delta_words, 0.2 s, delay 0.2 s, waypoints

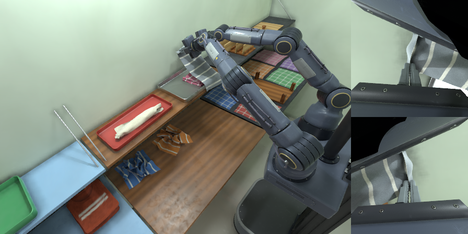R 45 500 1147, -70 46 55, -23 -87 43, 4. L -12 499 1086, -59 46 67, 44 87 -21, 2. Base. Camera 1013, -7 69 73, 100 10 0

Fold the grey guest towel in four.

R left 2 up 12 away 2 close 2 L left 2 up 12 away 2 tipaway 0 close 1 B500499500
